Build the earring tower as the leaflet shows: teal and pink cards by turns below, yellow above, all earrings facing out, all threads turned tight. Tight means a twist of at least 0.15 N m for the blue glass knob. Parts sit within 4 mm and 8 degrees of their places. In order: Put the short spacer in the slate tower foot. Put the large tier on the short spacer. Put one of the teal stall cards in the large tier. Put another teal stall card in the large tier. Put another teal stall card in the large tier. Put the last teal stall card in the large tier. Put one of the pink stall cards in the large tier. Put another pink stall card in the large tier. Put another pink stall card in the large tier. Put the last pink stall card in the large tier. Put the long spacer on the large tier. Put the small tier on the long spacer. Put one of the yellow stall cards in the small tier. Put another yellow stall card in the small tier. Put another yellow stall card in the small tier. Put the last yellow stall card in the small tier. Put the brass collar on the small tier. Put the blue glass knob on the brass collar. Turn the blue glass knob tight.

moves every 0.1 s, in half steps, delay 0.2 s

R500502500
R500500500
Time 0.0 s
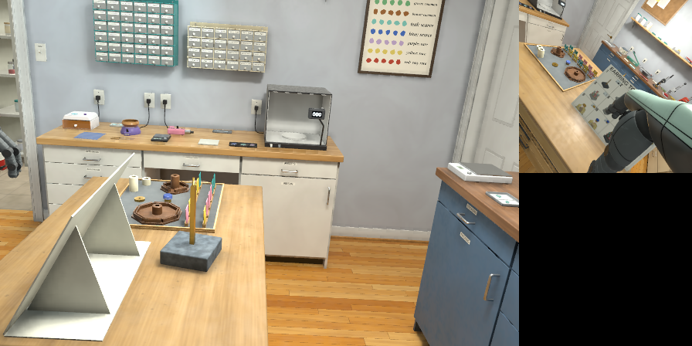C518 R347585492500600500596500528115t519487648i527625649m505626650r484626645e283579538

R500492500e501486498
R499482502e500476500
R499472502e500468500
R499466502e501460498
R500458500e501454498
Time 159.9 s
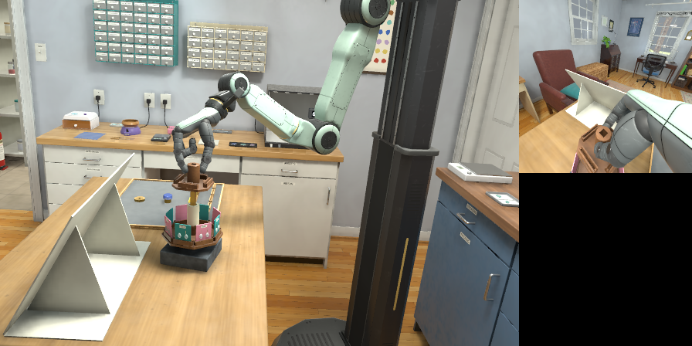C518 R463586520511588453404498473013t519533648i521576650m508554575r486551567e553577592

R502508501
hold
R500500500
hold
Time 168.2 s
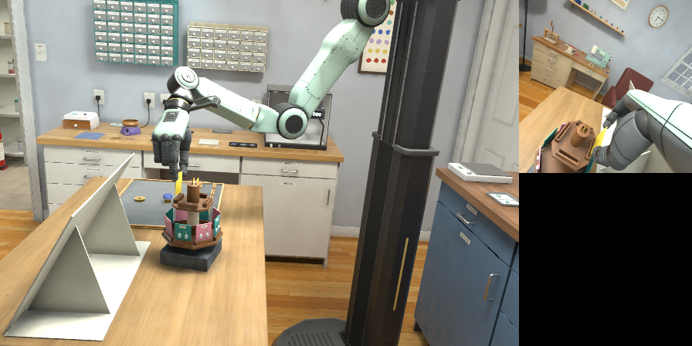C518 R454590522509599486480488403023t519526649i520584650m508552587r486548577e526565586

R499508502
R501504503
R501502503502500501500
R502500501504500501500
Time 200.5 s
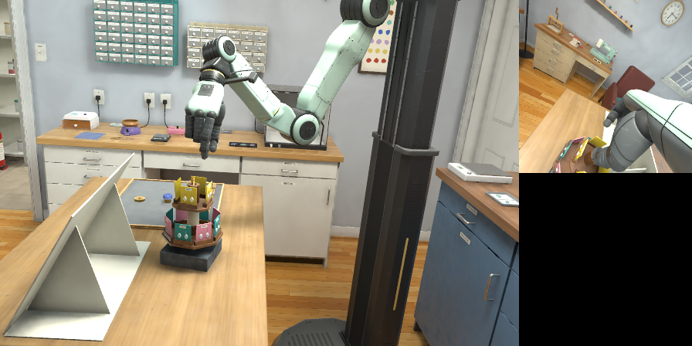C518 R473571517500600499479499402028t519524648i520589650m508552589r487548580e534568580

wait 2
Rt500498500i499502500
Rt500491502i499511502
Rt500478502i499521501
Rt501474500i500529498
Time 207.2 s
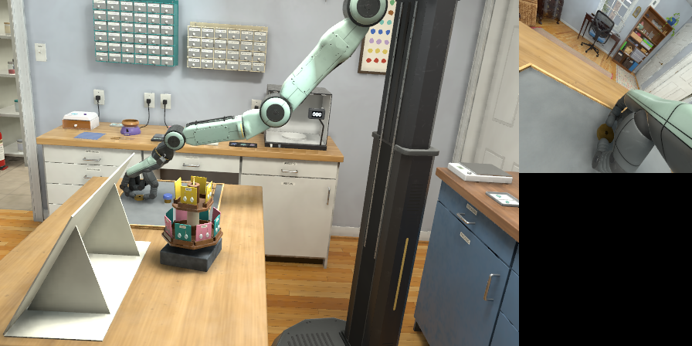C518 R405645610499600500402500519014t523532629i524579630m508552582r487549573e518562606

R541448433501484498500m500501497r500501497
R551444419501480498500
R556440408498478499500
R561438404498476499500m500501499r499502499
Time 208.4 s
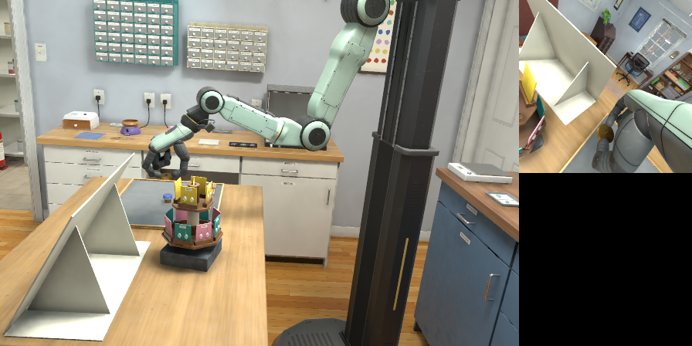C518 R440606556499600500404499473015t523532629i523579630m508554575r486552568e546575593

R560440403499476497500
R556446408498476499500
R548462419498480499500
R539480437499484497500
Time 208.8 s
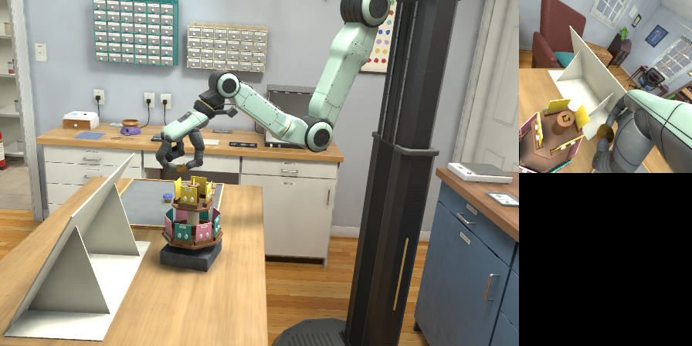C518 R454592534499600501410500456015t523532629i523579630m508554575r486552568e546575587

R525502459499490497500
R511520481498494499500
R502520497
hold
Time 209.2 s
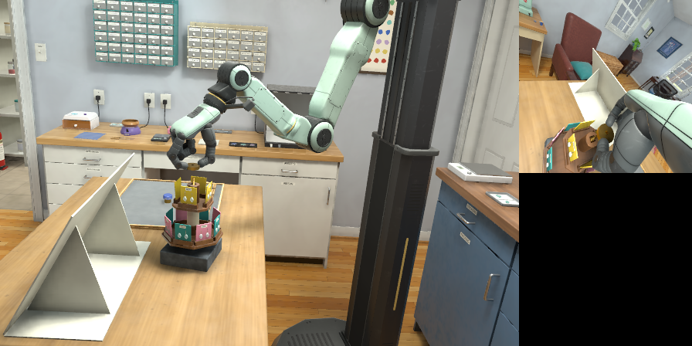C518 R463587520500600501416500445015t523532629i523579630m508554575r486552568e546574582

hold
hold
hold
R500510500497500498500
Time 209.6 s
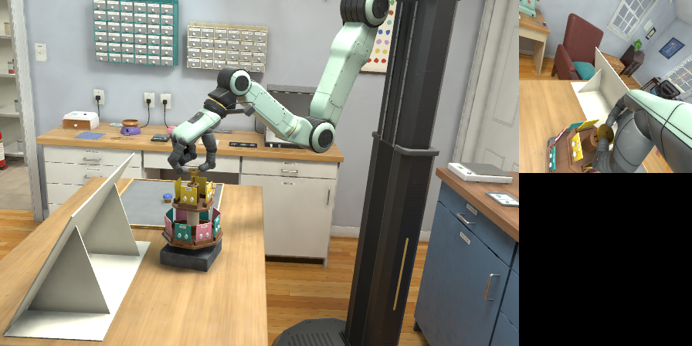C518 R463590519500600500417500444015t523532629i523579630m508554575r486552568e547574583

R500518500495500497500
R502518501
R500514500498500499500
R500508500
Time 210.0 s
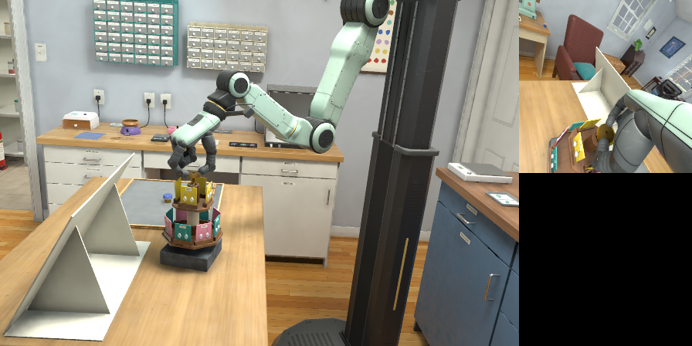C518 R463592519501600498417500444015t523532629i523579630m508554575r486552568e548574583

hold
hold
hold
R502512501
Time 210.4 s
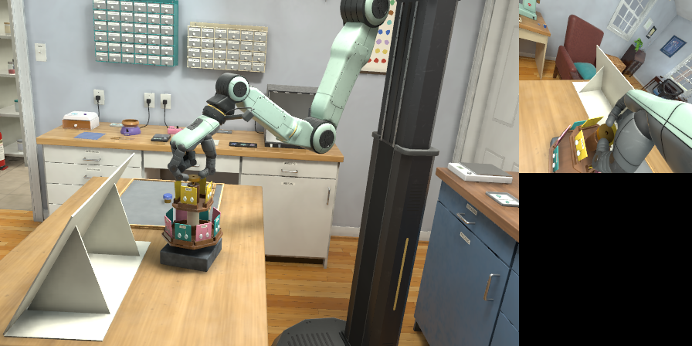C518 R463594519502600498417500444015t523532629i523579630m508554575r486552568e549575584

R502522501501500498500
hold
R500504500
R500500500
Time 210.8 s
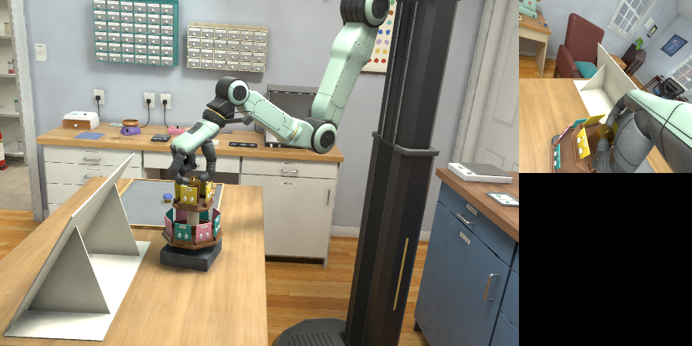C518 R463597519503600498417501444015t523532629i523579630m508554575r486552568e549575585

hold
Rt501513495i502487495
Rt500505498i500495498
Rt500499500i500501500
hold
Rt500499500i500501500
Rt500499500i500501500
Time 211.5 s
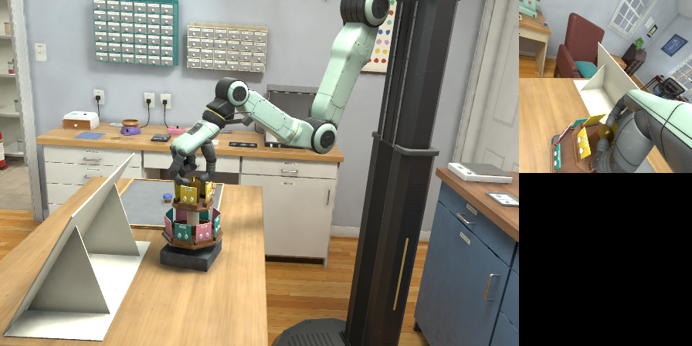C518 R463597519502600498417501444016t523531629i523580630m508554575r486552568e549575585

Rt500496500i500503499
Rt500492500i499507500m500499504r500499503
Ri499507500m500498508r500499506
Rt499497499m500498509r500499506
Rm500500508r500499506
Rm500500506r500499505
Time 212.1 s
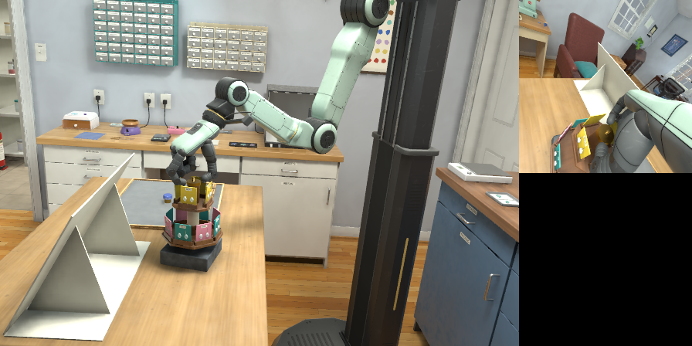C518 R463597519502600498417501444027t523524629i522587630m508553580r486551571e549575585

R500496500r501498505
R500480500m500500502
R500456500
R500426500
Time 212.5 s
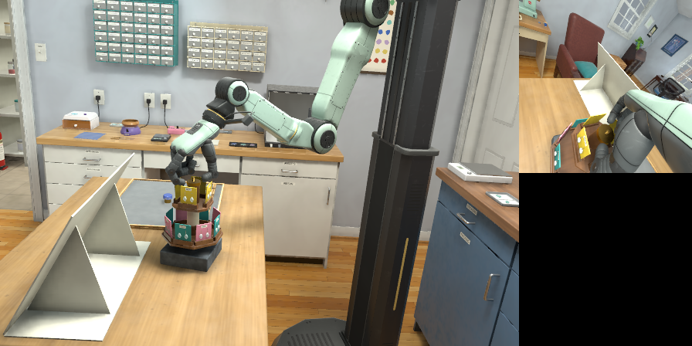C518 R463597519502600498417501444028t522524628i522589630m508552589r486549578e549575585

R498406499
R498414499
R500436500
R500466500
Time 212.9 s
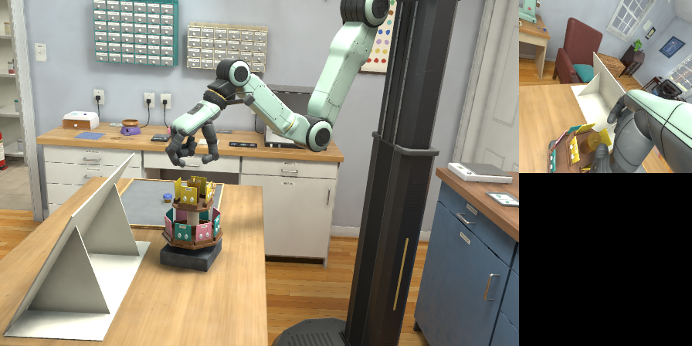C518 R463582519502600498417500444028t522524628i522589630m508552589r487548580e544572581

hold
hold
hold
hold
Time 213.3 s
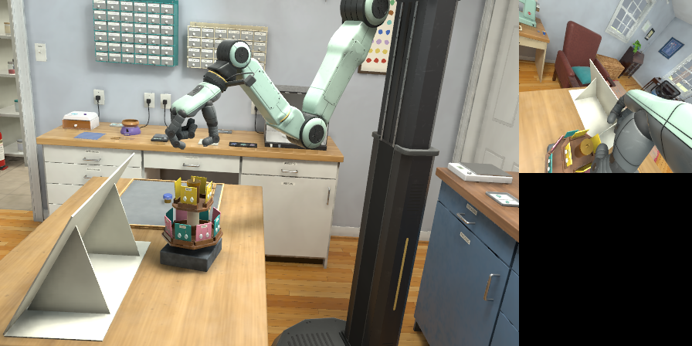C518 R463573519502600498417501444028t522524628i522589630m508552589r487548580e540570578

Rt500499502i499501503
Rt501495510i498509512
Rt500482518i497522518
Rt499471517i499528514
Rt500472509i500520506
Rt498484501
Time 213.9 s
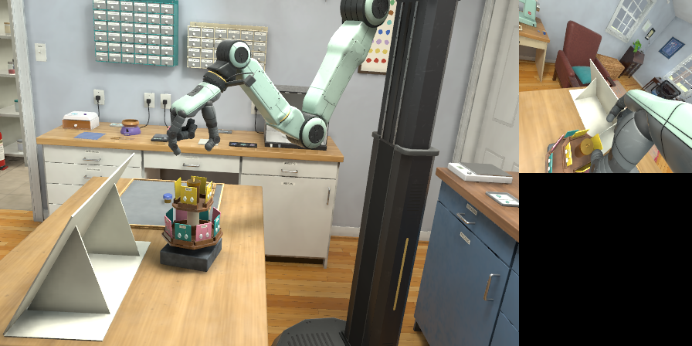C518 R463573519502600498417501444049t522511644i519607647m508552589r487548580e540570578

Rt498493499i500505499
Rt498497499
hold
hold
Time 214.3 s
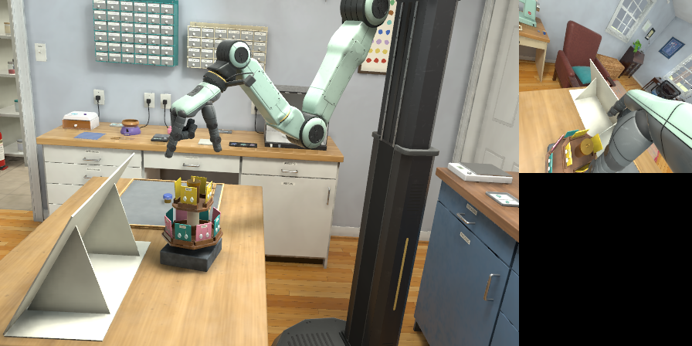C518 R463573519502600498417501444080t520489648i519624649m508552589r487548580e540570578

hold
R493518522497502498500t500503501i500496501
R486540546494502498500t500507501i500493501
R478568565491502496500t500509501i500491501
R471592575487500494500t500510500i500493499
R467612569486500493500t500510500
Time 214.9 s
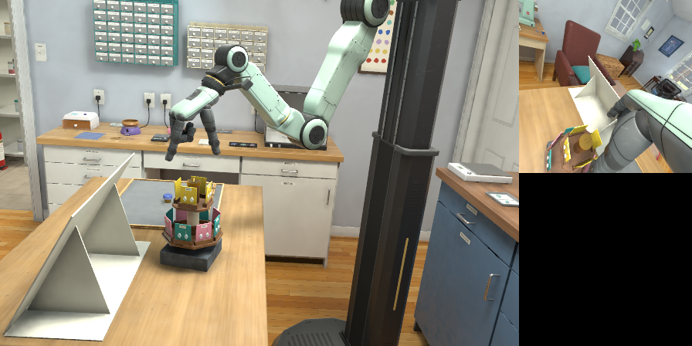C518 R462578524503600496417501445075t520490648i520617651m508552589r487548580e541572582

R468624553486502493500t500510500i500499498
R470628533487504494500t500511500i500497499
R473624518489504495500t500511500i500493500
R481608506493504495500t500511500i500490500
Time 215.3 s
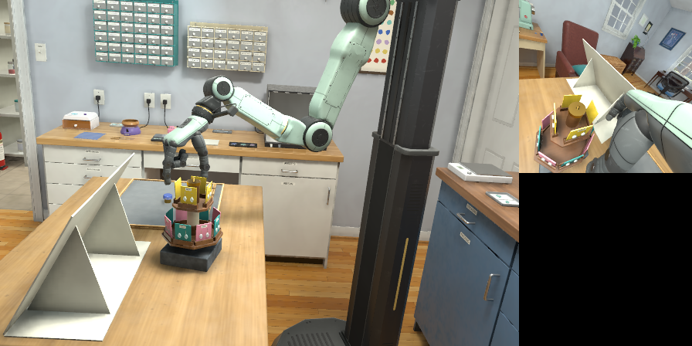C518 R455601538510598486417500445058t520504649i520609650m508552589r487548580e548576593

R488586499497502498500t500510500i500490500
R494560498t500510500i500490500
R498540499t500509500i500490500
R501520498t500509500i500489500
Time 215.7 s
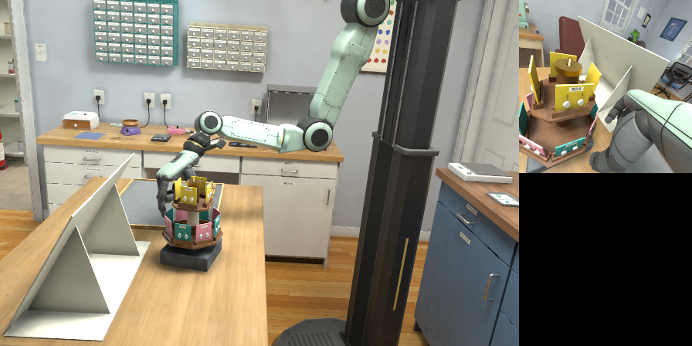C518 R451625540514597480416501446039t520517649i520599650m508552589r487548580e548576595

Rt500509500i500489500
Rt500509500i501489500
Rt500510500i501489500
Rt500500499i500498500
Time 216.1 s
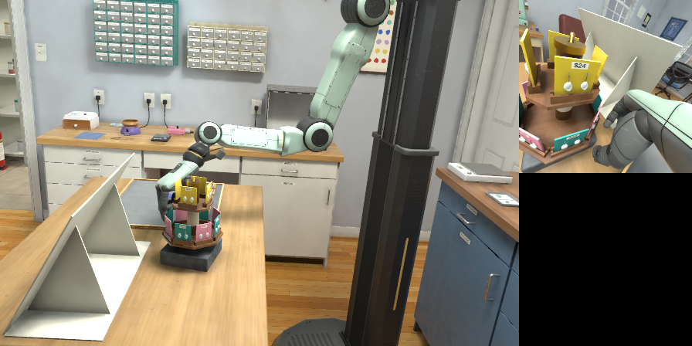C518 R451631540513597480415500447021t519528649i520586650m508552589r487548580e549576595

Rt500508498i501491498m500500499r500500499
Rt499500500i500497500m500500501r499500500
Rt500502500i500496500
Rt500501501m500500501r500500501
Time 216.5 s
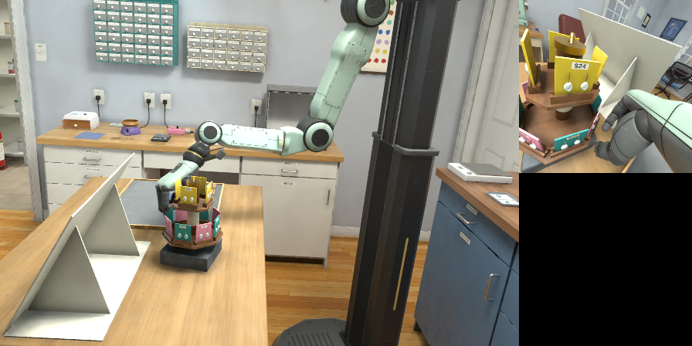C518 R451631540513597480415500447010t520535648i521576650m508552589r487548579e549576595

Rt501504499i501495499m500500499
Rt502514496i503485495m500500497r500501497
Rt500501500i500501500m500501500r500501500
Rt500502500i500499500m500501500r500500499
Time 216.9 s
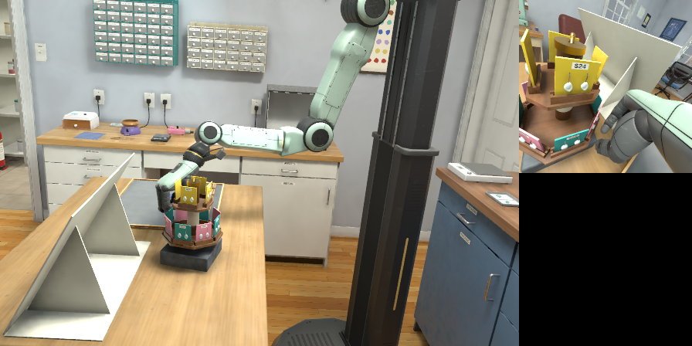C518 R451631540513597480415500447002t520540648i522570649m508552589r487548580e549576595

Rt500506498i500495498m500500497r500500498
Rt499497501i499504501m500499501r500499501
hold
Rm500500502r500500502
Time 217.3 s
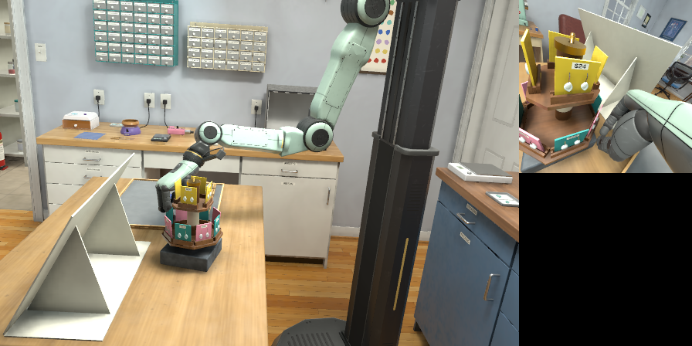C518 R451631539513597480415500447000t520547646i523563647m508553587r486549577e549576595

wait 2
R501500498t500503500i500498500
R503500495499502502500t500505500i500497500
R505500493i500497500
R506500495t500504500i500497500
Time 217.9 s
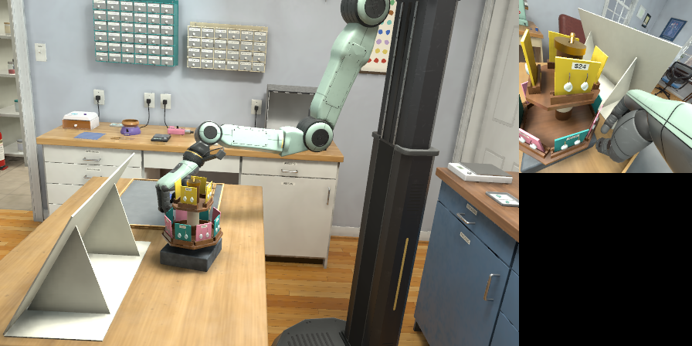C518 R451631539513597480415500447002t519541648i521571650m508552589r486549580e549576595

R505500493t500503500i500497500
R505500493t500503500i500496500
R505500493t500503500i500496500
R503500495t500503500i500496500
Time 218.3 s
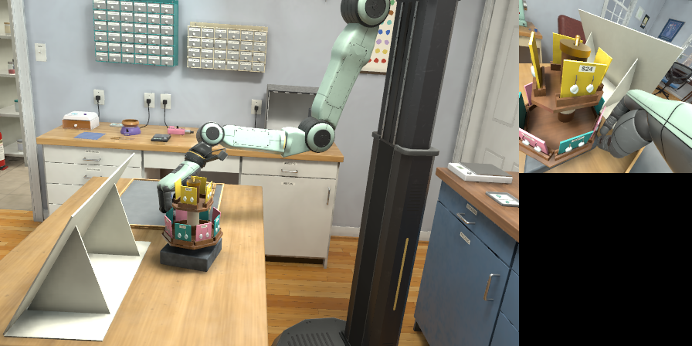C518 R452630538512597479415499447000t519547648i522567650m508552589r486549580e550577595

R502500497500498500500t501503499i501496499
R499500497t502514496i503486495m500500497r500500497
R499500497500496500500t503524490i505475489m500500496r500500496
R501500496t504530486i506469485m500500496
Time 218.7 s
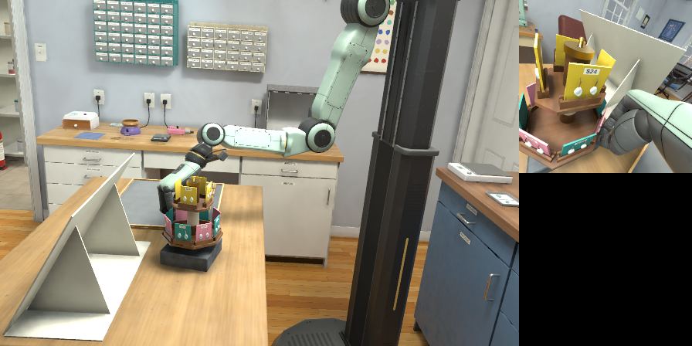C518 R452630537512597479415499447000t519548649i522565651m508552589r486549580e550577595

R501500496498496499500t504529486i506470485m500500496r500500497
R499500497498496499500m500500496r500500497
R499500497m500500496r500500497
Rm500500496r500501497
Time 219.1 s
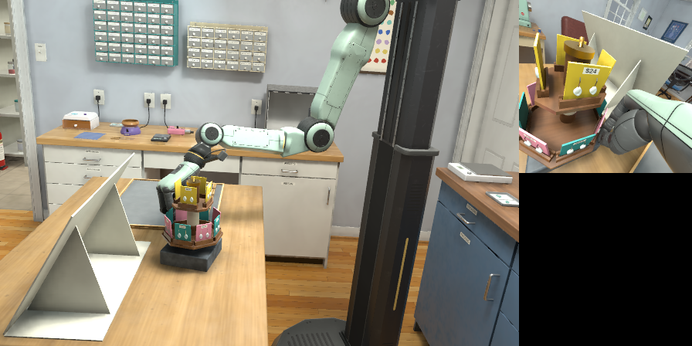C518 R452630537513597479416499445000t519552648i522563650m508553584r487549575e549576595

R499500502m500500496r500501497
R497500505t504521490i505477489m500500497r500501497
R493500510t502513494i503485494m500500497r500501497
R491500513t502506497i502493497m500501497r500501497
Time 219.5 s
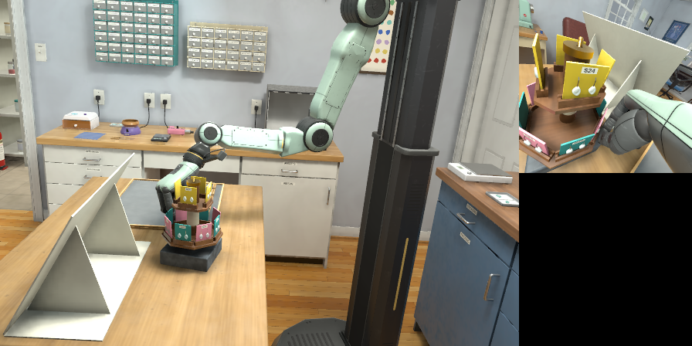C518 R451631537513597479417499444000t518552648i522563650m508553579r486549571e548576595

R493500510t501500499i501500500m500501497r500501497
Rt500500499m500501500r500501500
Rt500500499m500500504r500500503
Rm500499505r500499504
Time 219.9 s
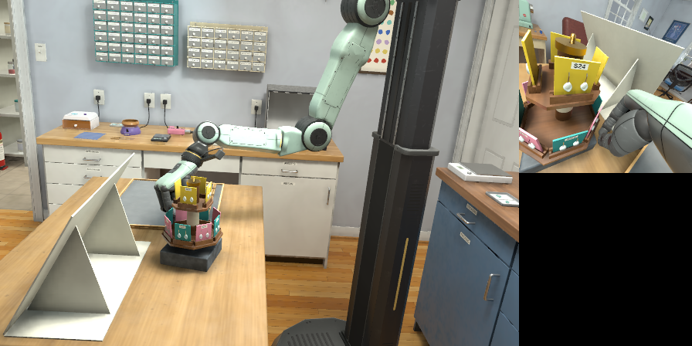C518 R450631539513597479417499444000t519550647i523563650m508553575r486551568e547576595

R502498504502502501500m500499504r500499503
R511496512500514500500t501499500i500502500m500499504r500499504
R521496522501530498500t500494501i499507501m500500507r500499506
R533494523500542500500t500491501i498510501m500500508r500499507
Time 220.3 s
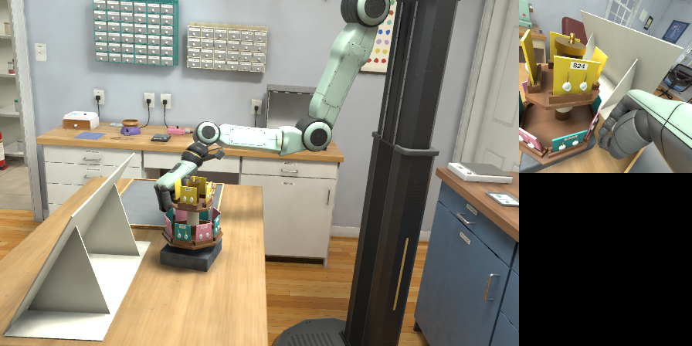C518 R450630539513597480417499445000t519548647i523564650m508553580r486550571e548576595

R542492517500548500500t500492501m500500507r500499506
R544492513500550500500i499503500
R542490507502550501500
R540486498503546499500t501500500
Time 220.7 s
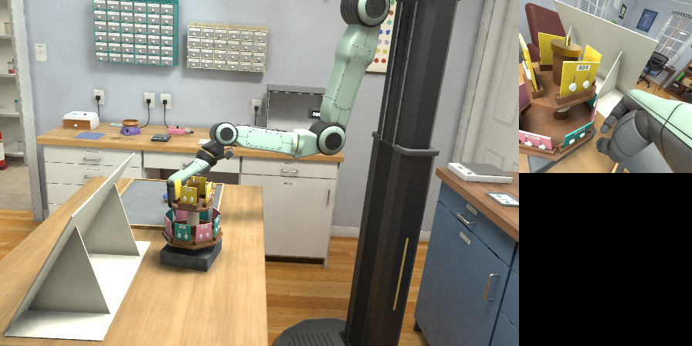C518 R457629544507597476404500472004t519540648i522573651m508552588r487549579e561579598

R539486493501544498500t500501500
R536498490500540500500i500499499
R530508489500530500500
R516520491501516498500
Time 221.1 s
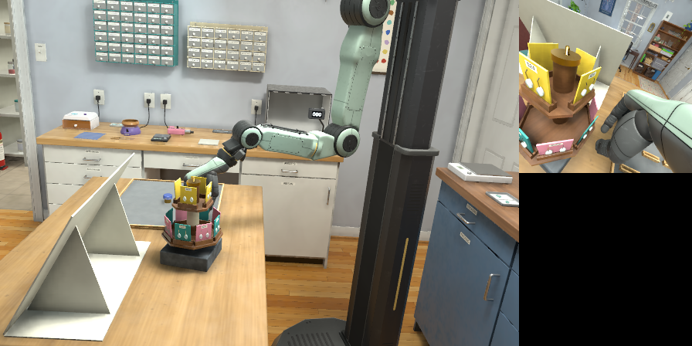C518 R465626544498597476400500508005t519539648i521574651m508552590r487548580e572581600

R505526496
R499518497
R500506500500500500500
hold
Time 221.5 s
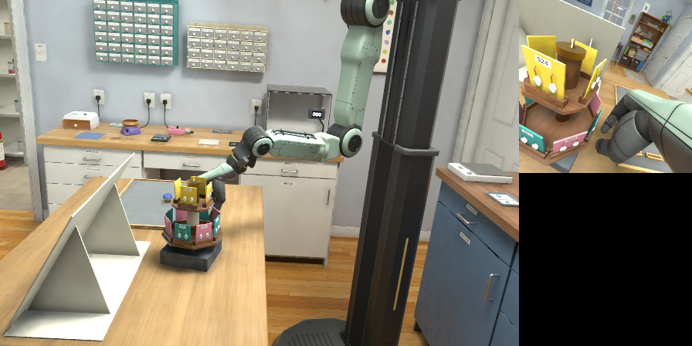C518 R469630542495597477403500523004t519539648i521572650m508552590r487548580e574581601

hold
hold
hold
R498500496i500499500
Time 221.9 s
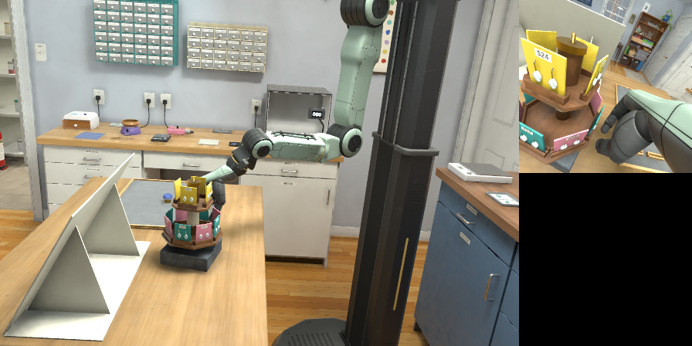C518 R469631542494597477403500523004t519539648i521572650m508552590r487548580e574581601

R499500494t500503500i500496500
R499500494
R498500492t500503500i500496500
R498500492t500503500i500496500
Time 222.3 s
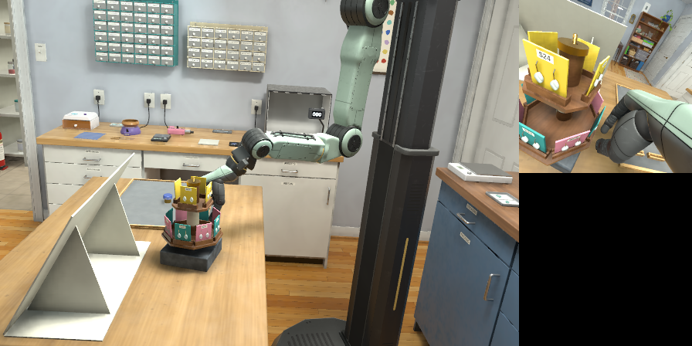C518 R469631542495597477403500523002t519540648i521571650m508552590r487548580e574581601

R497500493t500503500i500496500
R497500493t500503500i501495500
R499500494t500503500
R501500496500498500500t500503501
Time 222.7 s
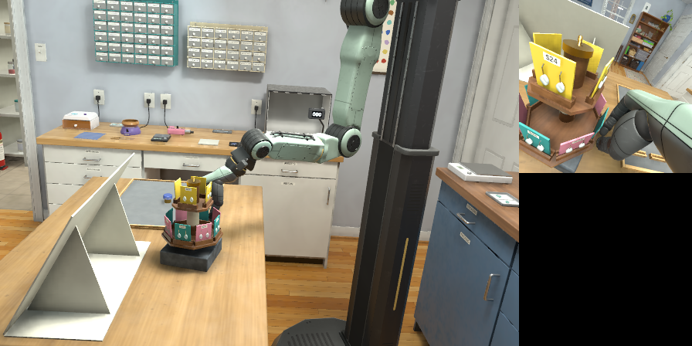C518 R469631540495597477403500523000t519544648i522566650m508552590r487548580e573581600

R498500496t500503501
R497500498500496500500t500504500
Rt501511496i502486496m500500498r500500498
R498500496497496501500t502522491i504475490m500499496r500500496
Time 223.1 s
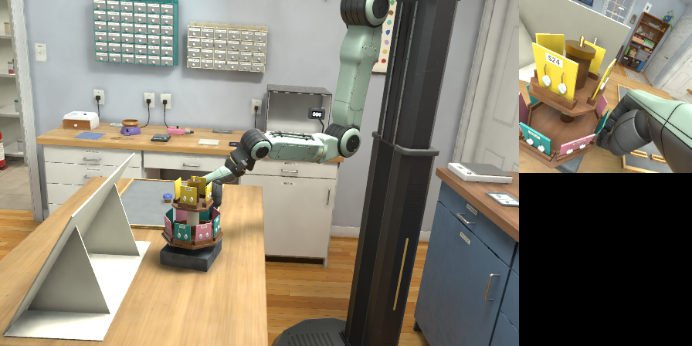C518 R468631540495597477402500522000t519547649i522564651m508552590r487548580e572581600

Rt503528487i506469486
R498498496t502519493i503481492m500500496r500500496
Rt503520492i503479491m500500496r500500497
R499498497t504524489i504474488m500500496r500500497
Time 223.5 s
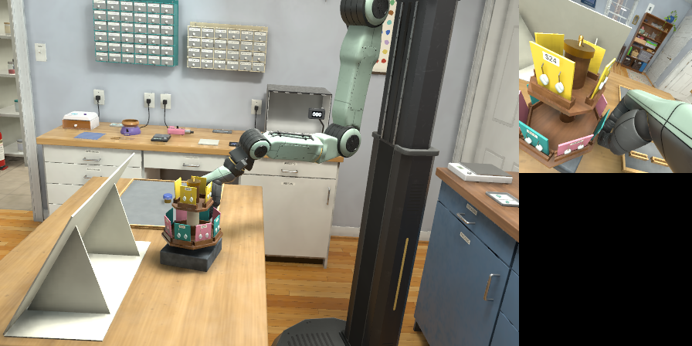C518 R468631540495597476402500520000t519550648i523562650m508552587r487548576e572581600

R502498501t504530486i504468484m500500496r500501497
R503500509m500500496r500501497
R503500517m500500496r500501497
Rt504523490i505476489m500500496r500501497
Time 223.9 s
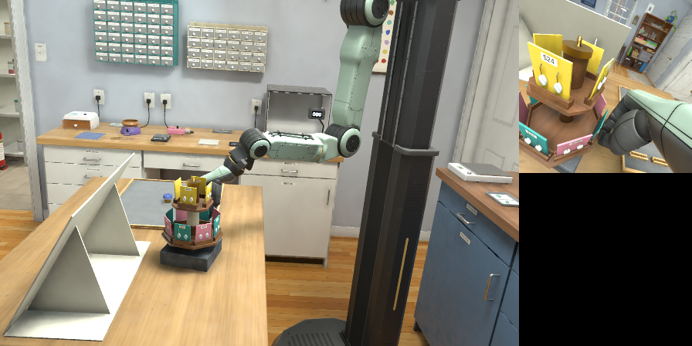C518 R468631540495597476402500520000t518550648i523562650m508552582r487549572e573581600

Rt503514494i503484494m500500497r500501497
Rt502507497i502492497m500501497r500501497
R500500500t501500499i501499500r500501497
Rm500502500r500501499
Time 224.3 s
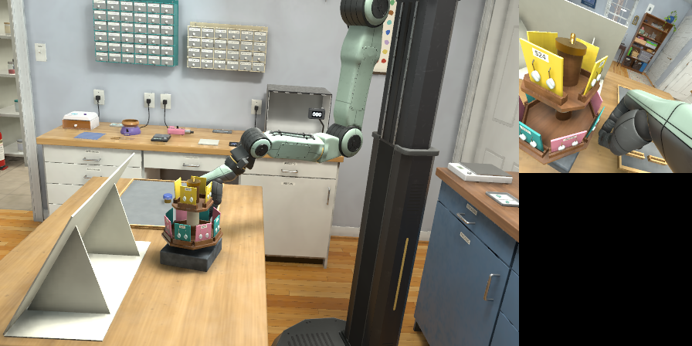C518 R468630542495597475402500519000t518550648i522562650m508552577r487550569e574581601

Rt500494501i499509502m500499505
Rt500478504i500525504m499499528r500500502
Rt500454503i502547502m498518558r500498506
Rt501451499i506554496m499556564
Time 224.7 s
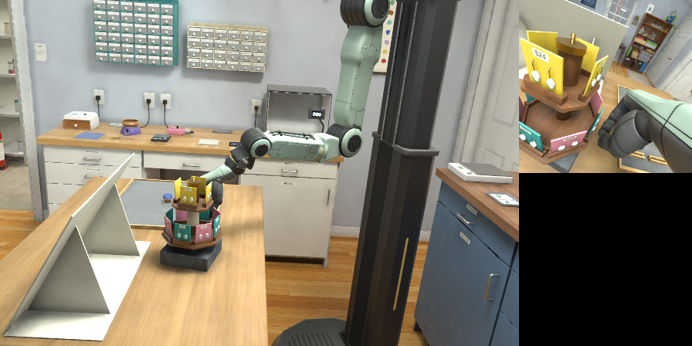C518 R468631542495597476402500519000t518547648i524564651m508553576r486551566e574581601

Rt501462495i507537494m501565542r500497509
Rt501480495r500498508
Rt500491498m501521501r500500506
Rm500513500
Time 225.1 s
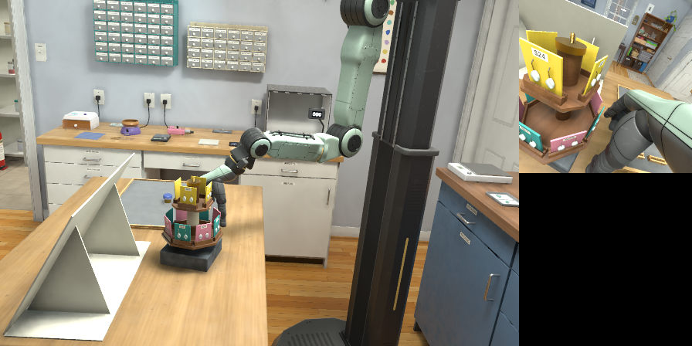C518 R468631543495597476402500519095t519495649i528618651m507600648r487549573e574581601

Rm500509500
R498500503503498499500t500502500i501502499m500496500
R488498518503490499500t500506501i501498499m500489500
R478496536503480499500t500509501i500495499m500488500
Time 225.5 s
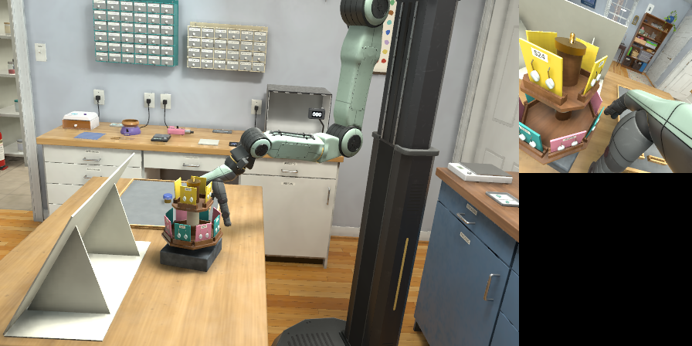C518 R468631543495597476402500519115t519486647i530620651m508625650r487549579e574581601

R471494550504472501500t500510501i500492499m500490500
R464492560506468502500t500510500i500492499m500490500
R461492563507466500500t500510500i500491500m500490500
R461494563507466500500t500510500i500490500m500489500
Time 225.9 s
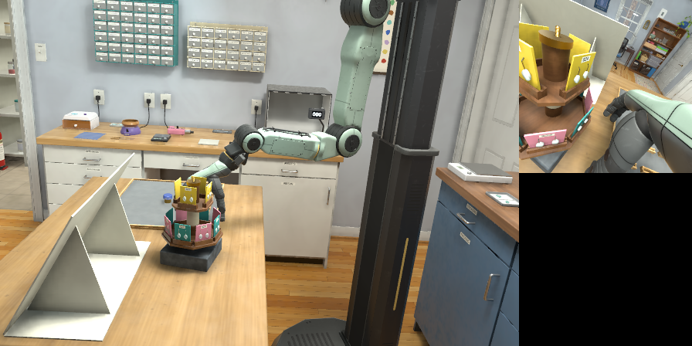C518 R464630550499598478400500505098t519496648i530614650m508611650r487549579e573581601

R461496563507464500500t500511500i500489500m500489500
R460494565508464503500t500511500i500489500m500489500
R457494570508462503500t500511500i500490500m500489500
R456494574508458503500t500511500i500490500m500495500
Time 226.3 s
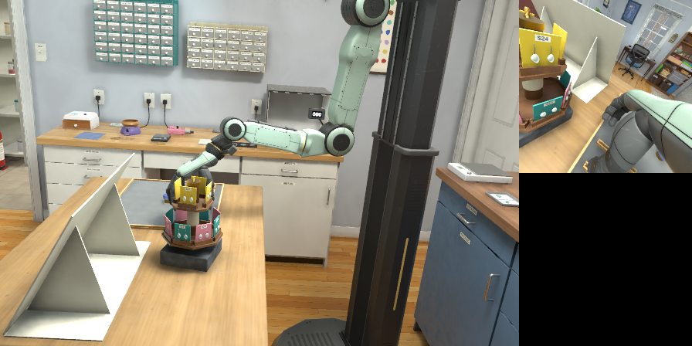C518 R456629564504599483402500478071t519508648i531601650m508597650r487549579e566580601

R454494578508458503500t500510500i500495500m500496500
R452496584508456506500t500503500i500495500
R450496587508452506500t500502500
R450498587508450506500t500499500i500499500
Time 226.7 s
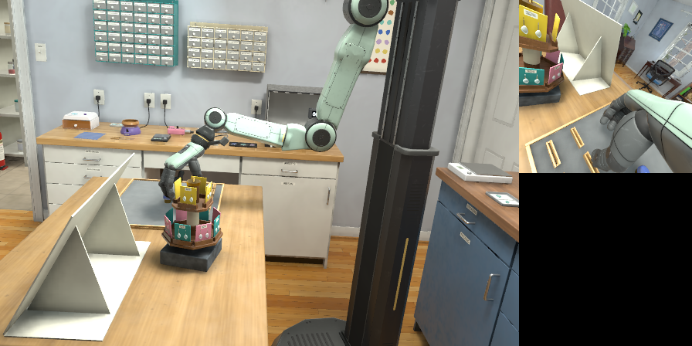C518 R446627581506599490414500449047t519522648i531589650m508588650r487549579e552578604

R450502587507452507500t500507499i500497499m500496499r500500499
R457510577505458506500t500502500i500499500m501500500r500500501
R468522558505468506500t500502500i500498500m500499500r500499500
R480532537504480505500i500501501m500502501r500500501
